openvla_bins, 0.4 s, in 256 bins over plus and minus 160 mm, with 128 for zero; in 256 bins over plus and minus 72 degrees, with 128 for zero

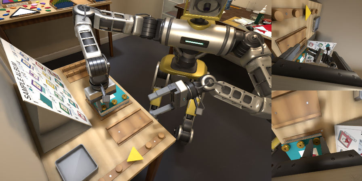R -139 69 677, -4 71 70, -80 40 -45, 23. L 68 55 581, -92 39 -3, -20 -55 -81, 110. Base. Camera 582, 4 -71 -70

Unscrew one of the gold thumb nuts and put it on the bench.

128 128 128 129 105 105 0 128 128 128 128 128 128 255 128 128 128
